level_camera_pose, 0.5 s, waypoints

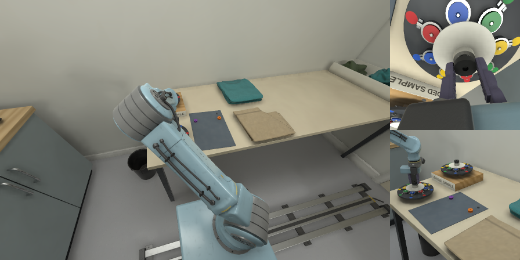R -126 555 513, 0 100 0, -49 0 -87, 29. Camera 639, 0 74 67, 100 0 0
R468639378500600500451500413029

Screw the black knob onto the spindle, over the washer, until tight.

R470639376500600500404500472001
